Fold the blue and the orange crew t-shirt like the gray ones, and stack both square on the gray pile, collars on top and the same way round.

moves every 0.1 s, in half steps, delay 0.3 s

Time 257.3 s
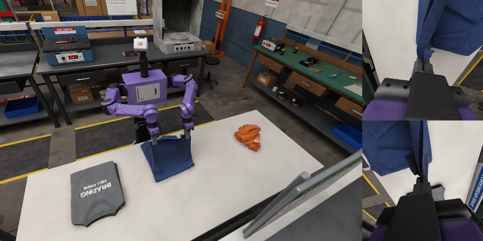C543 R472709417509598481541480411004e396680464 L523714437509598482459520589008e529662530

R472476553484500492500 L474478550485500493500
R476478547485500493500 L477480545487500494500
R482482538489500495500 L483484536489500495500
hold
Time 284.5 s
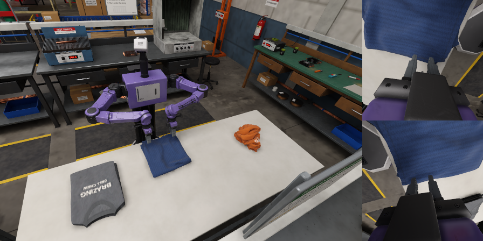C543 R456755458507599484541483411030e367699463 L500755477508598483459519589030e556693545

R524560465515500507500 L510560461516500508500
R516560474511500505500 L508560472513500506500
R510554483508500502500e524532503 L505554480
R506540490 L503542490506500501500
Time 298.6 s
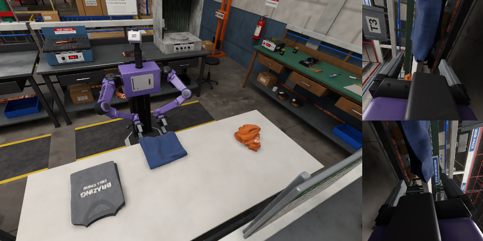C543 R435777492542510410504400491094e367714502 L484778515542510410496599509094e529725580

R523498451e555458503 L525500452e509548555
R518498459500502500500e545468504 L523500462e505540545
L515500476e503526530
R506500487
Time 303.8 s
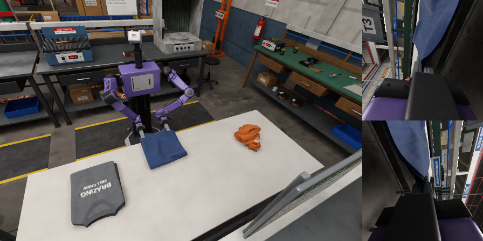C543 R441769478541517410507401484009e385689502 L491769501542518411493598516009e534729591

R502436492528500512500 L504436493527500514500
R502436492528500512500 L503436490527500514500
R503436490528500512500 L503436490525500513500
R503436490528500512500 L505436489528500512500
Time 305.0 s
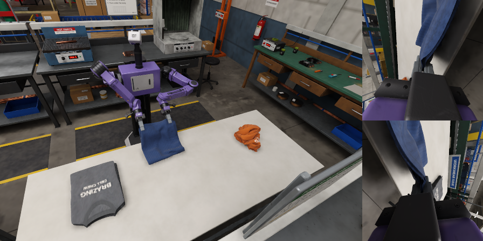C543 R443740473533560427525420445009e371645520 L494740496534561428475579555009e541709589

R507434492526498511500 L504436493528500512500
R507434492526498511500 L503436495528500512500
R506436494529498510500 L503438495528500512500
R503438495529500510500 L501438494525500513500
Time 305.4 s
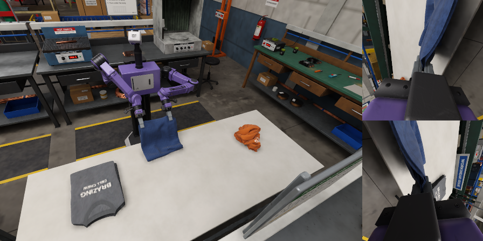C543 R443731471528572437530431434009e370636530 L494730494529573438469569566008e540702586

R502440497530500512500 L501438494525500513500
R501440498529498513500 L501438494527500514500
R503440499529498513500 L503438495528500512500
R503440499529498513500 L502438497528500512500
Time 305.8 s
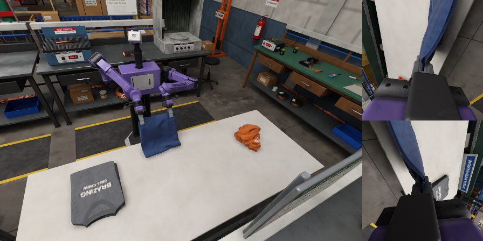C543 R444720470524581447533442426009e366635531 L495721493524582449465557575008e538696582

R501440498528500512500 L500438496528500512500
R501442498528500512500 L500438496528500512500
R501440498528500512500 L500440496528500512500
R503440499528500512500 L502440497525500513500
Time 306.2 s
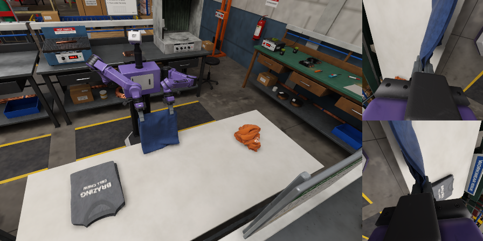C543 R445711469518590460537456418009e362638528 L495712493518590461462543582008e535688578

R501440498528500512500 L501440498525500513500
R503442499528498512500 L501440498525500513500
R502450501524498510500 L500448500522500511500
R502460501519498507500 L500458500518500509500
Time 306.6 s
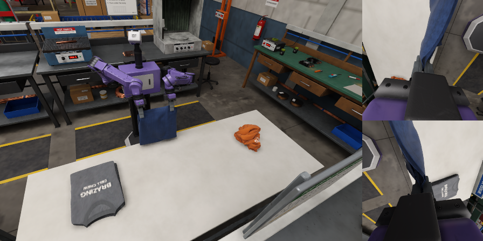C543 R445702469512596474539471413009e365639525 L496703492512596475460528587008e529680574

R500474500
hold
R499494502503500502500 L500494500
hold
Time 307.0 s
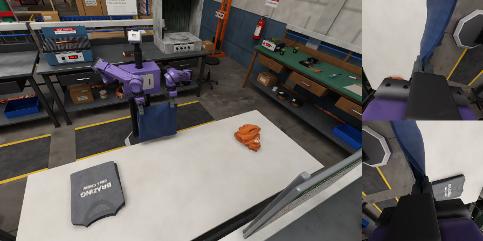C543 R445695469508599486541484410009e371641524 L496695492506599486458516590008e523672571

hold
hold
hold
hold
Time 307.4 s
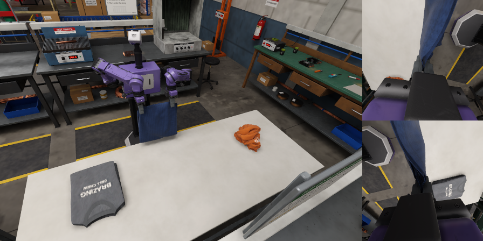C543 R445694469507599487541486410009e373641524 L496694492506599487458514590008e522671571

hold
hold
hold
hold
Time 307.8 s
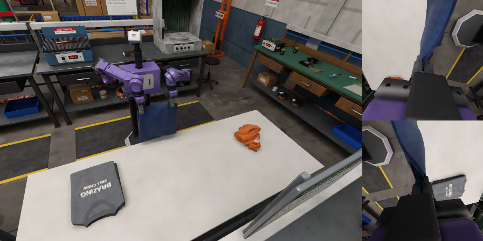C543 R445694469507599488541486410009e373641524 L496694492506599487458514590008e522671571

L499498502502500501500
hold
hold
hold
hold
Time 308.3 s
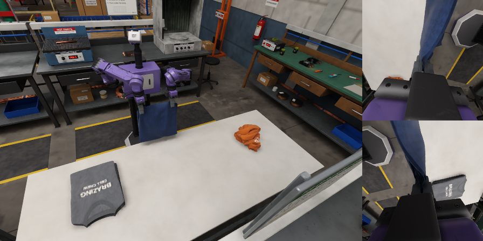C543 R445694469507599488541486410009e373641524 L496694492506599487458514590008e522671571

hold
hold
R497492510502500501500 L497492510
R493484519503500502500 L492484521504500500500
R486470534507500504500e487488511 L487472537506500501500
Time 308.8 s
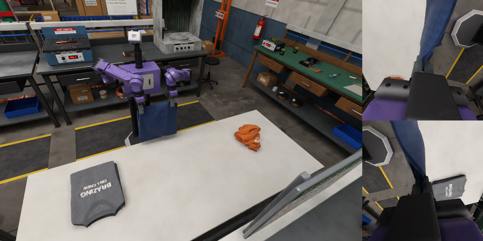C543 R445694469507599488541486410009e373641524 L496694492505599488458513590008e522670571

R480462549509500505500e482484515 L482462550510500503500
R476456558510500506500 L479458557510500503500
R476458563510500506500 L476458563511500505500
R477464565511500505500 L477464565511500505500
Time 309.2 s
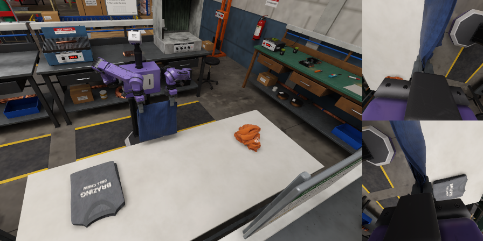C543 R444692471506599489541487410009e372640525 L495692494505599489458512590008e522669572

R477472565511500505500 L477472565510500506500
R476482567511500505500 L476480567510500506500
R474488566510500506500 L476486567510500506500e519486530
R475492569510500506500 L475490569511500505500e518482532
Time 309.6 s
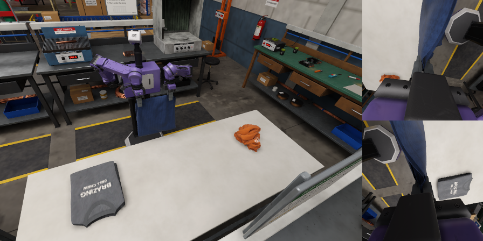C543 R441686480503600493542493409009e368637528 L491686503503600494458507590008e523665575

R475492569511500505500 L475492569510500503500e517480534
R473494570510500503500 L473494570510500503500e517484534
R473494570510500503500 L473494570510500503500e515484533
R473494570510500503500e463496515 L473494570511500505500e515486533
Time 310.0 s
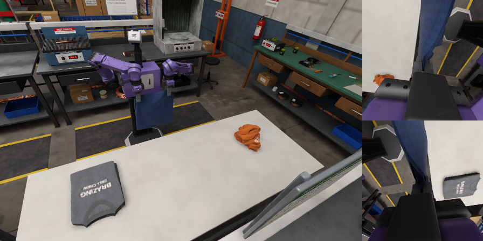C543 R437683490501600498542498409009e364634532 L488683513500600499458501591008e526663580

R473494570510500506500e460502504 L473494570511500505500e515488530
R473496570510500506500e458510496 L473496570511500505500e516490531
R473496570510500506500e459512494 L473496570510500503500e515490533
R472496572511500505500e460514492 L472496572509500505500e515492530
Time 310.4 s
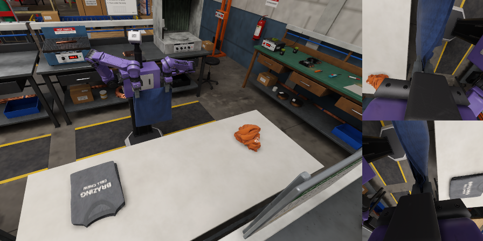C543 R433682500499600503542503409009e358632536 L484682523499600503458496591008e529660585

R471496574511500505500e460516492 L471496574509500505500e515498525
R471496574510500503500e461516490 L473496575510500506500
R471498574509500505500e464516490 L473496575511500505500
R471498574509500505500e466518491 L473498575511500505500e512496526
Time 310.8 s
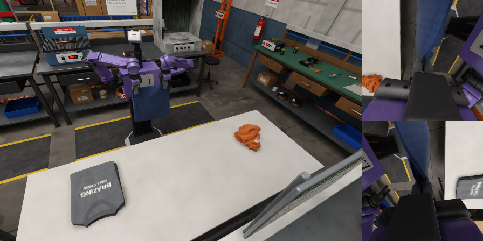C543 R429682511497600508541509409009e352634535 L480682534496600508458491590008e531659589

R471498574510500506500e469518490 L472498577510500503500
R470498576511500505500e471518490 L472498577510500503500
R470498576511500505500e472518488 L472498577510500503500
R476498567e476520485 L476498567510500503500
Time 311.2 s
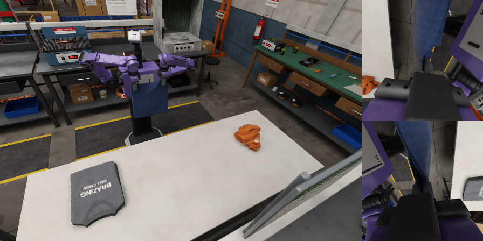C543 R425681522495599512541513410009e346636534 L475681546494599513458486590008e534659593

R479500553507500504500e484520483 L479500553
R486500534e492516486 L486500534
L494500517503500502500
hold
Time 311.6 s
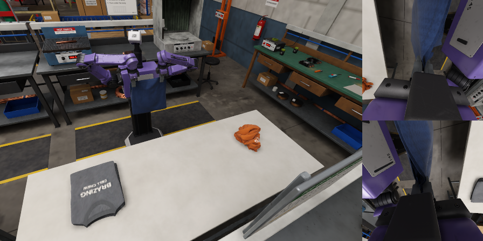C543 R420681534493598517541518411009e342639532 L471681557492598517458481589008e536660596

hold
hold
hold
hold
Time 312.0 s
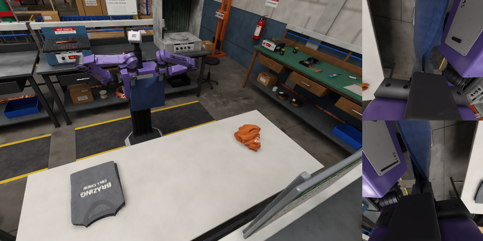C543 R419681538491598519541521411009e341641531 L469681561491598519459479589008e536661597

hold
hold
B500500499
B501500493
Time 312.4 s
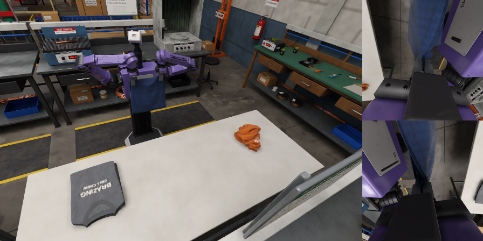C543 R419681538491598519541521411009e341641531 L470681561491598519459479589008e536661597

B503500484
B505500474
L497500498 B506500464
L497500498500502500500 B508500455
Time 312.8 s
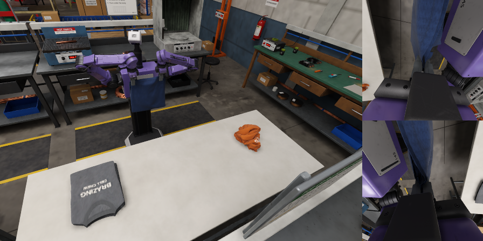C543 R418681538492598519540521410009e339641532 L469681561491598519460479589008e536661594

B509500447
B511499441
L498498499 B512499434
B513499428
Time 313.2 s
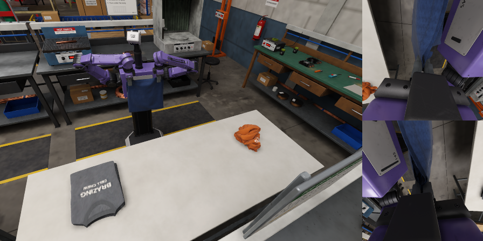C543 R411681535494598520530521407009e331641539 L464681552493598520470479593008e534661576

R497500501 B513499424
B514499420
B515499417
B515499415
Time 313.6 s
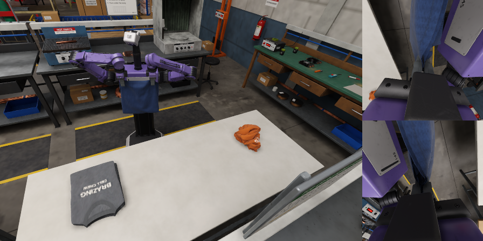C543 R399681533497598520514521403009e322641548 L454681541497598521486479597008e528661555

L498500499 B515499415
B515499415
L499500502 B515499417
B514499420
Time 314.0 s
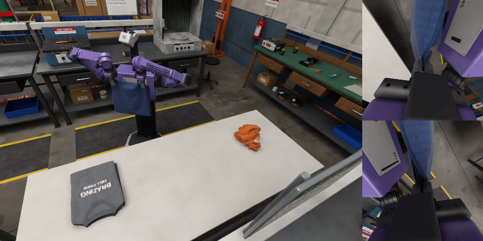C543 R382681534502598521490521403009e311641566 L438681528502598521510479597008e513661524

B513499425
B512499430
R502498501 B511499436
B510499443
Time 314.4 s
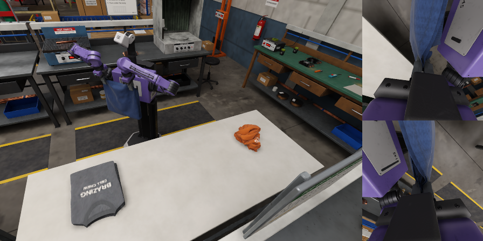C543 R366681538507598520467521408009e305641587 L418681519507598520533479592008e491661498

B509499451
B508499459
L503500499 B506499468
B504499477
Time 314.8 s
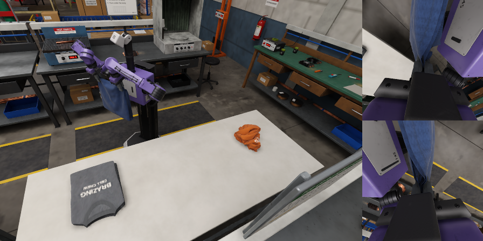C543 R354681544511598518450521416009e303641604 L402681516511598518549479584008e469661481

B502499487
R503500499 L504498500 B502499495
B507499500
B516499501
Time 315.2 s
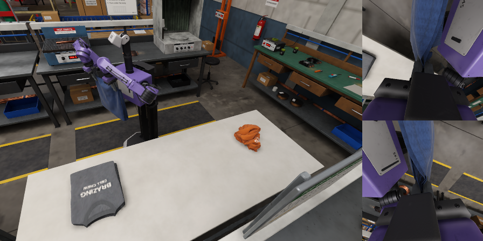C543 R348681548513598517442521421009e304641613 L393681515513598517558479579008e455661473

B526500502
B535500503
B544500504
B551500503
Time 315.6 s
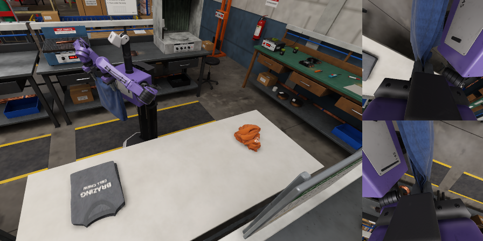C543 R347681547512598516441520422009e302641611 L391681514512598517559479578008e453661471

B558500503
B563500502
B568500502
B570500502
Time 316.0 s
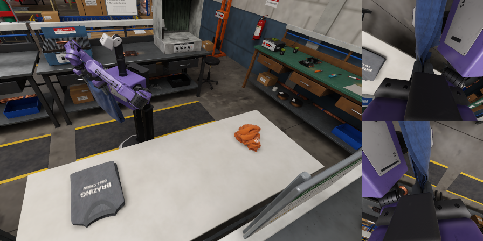C543 R336681533512598517441521422009e292641597 L381681499512598517558479578008e443661457

B572500502
B572500501
R502498501 B572500501
B569500501
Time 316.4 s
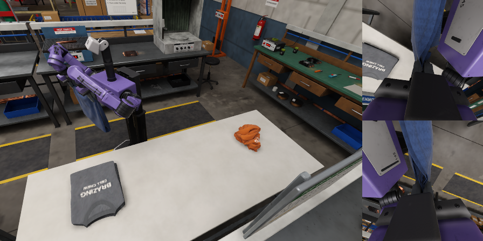C543 R319681510512598517442521422009e275641575 L364681477512598517558479578008e427661435

B565500502
B560500502
B554500501
B547500501
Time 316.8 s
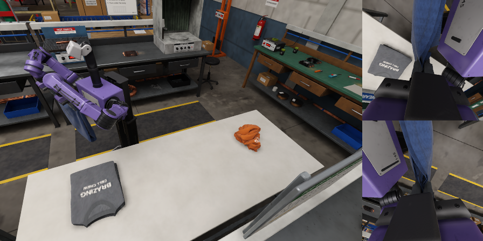C543 R302681486512598517442521422009e258641551 L346681452512598517558479578008e409661411

B539500501
B530501501
B520501501
B510500499
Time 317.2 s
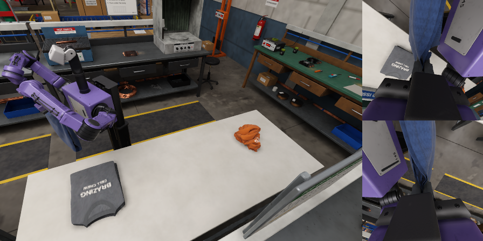C543 R288681467513598517442521421009e244641532 L332681434513598517558479579008e396661393

B503500500
B502500507
B504501517
B508501528
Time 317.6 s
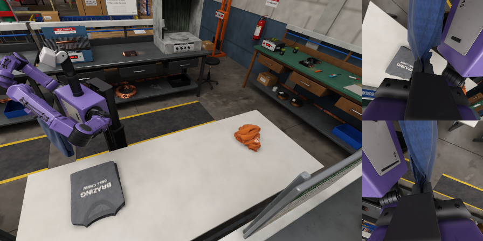C543 R282681459513598517442521421009e238641524 L327681426513598517558479579008e391661385

L500502493 B510501537
B512501546
R502500497500500500500 B514501554
B516501562
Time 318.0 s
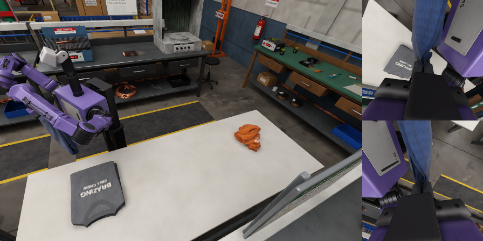C543 R284681456512598517446520419009e236641518 L330681425512598517554479581008e395661386

L502500501500498500500 B518502568
L501500498 B519502574
B520502577
B521502579
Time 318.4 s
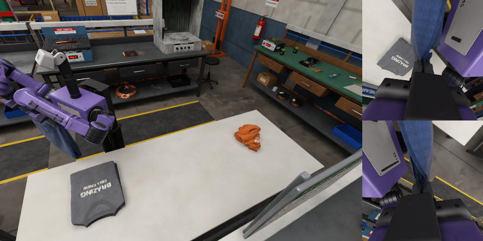C543 R288681442509598519459521411009e232641496 L339681418509598519541479589008e409661390

R501498503500498500500 B522502582
R502498501 B522502584
B522502584
B521502583
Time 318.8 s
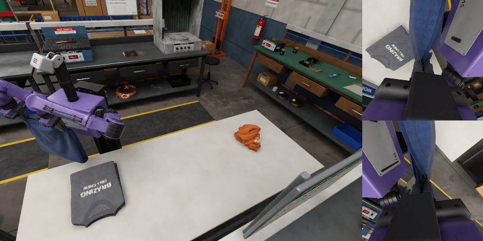C543 R298681422505598520479521404009e231641463 L353681411504598521520479596008e428661399

B521502581
B520502578
B519502573
R499500502 B517502567
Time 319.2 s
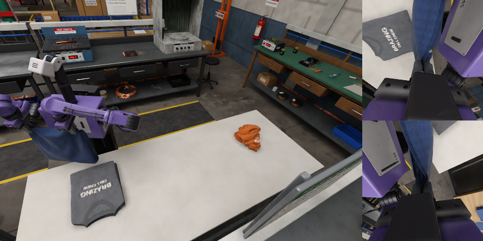C543 R314681405499598521504521402009e239641428 L370681407499598521496479598008e445661414

B516502561
B514502554
B512501547
B510501538
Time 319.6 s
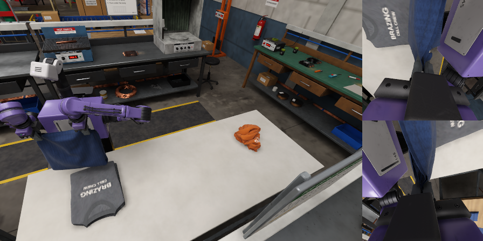C543 R332681393495598520525521405009e253641399 L385681407494598520475479594008e457661430

R496498502 B508501530
B505501521
B502501511
L497500501
